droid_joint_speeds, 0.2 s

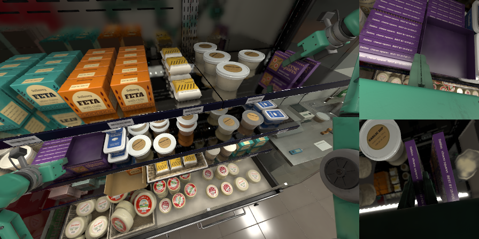R joints 32 63 37 35 152 130 111, 640 -548 934, 58 0 -82, 0 -100 0, 18. L joints 18 4 28 100 159 106 -47, 587 370 677, 72 0 -69, 0 -100 0, 0. Torso joints 640. Base. Camera 277 -20 1140, 65 -17 -74, -25 -97 0

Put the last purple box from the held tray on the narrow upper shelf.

[0.00, 0.00, 0.00, 0.00, 0.00, 0.00, 0.00, 0.68, 0.00, 0.00, 0.00, 0.00, 0.00, 0.00, 0.00, 1.00, 0.000, 0.000, 0.000, 0.00]
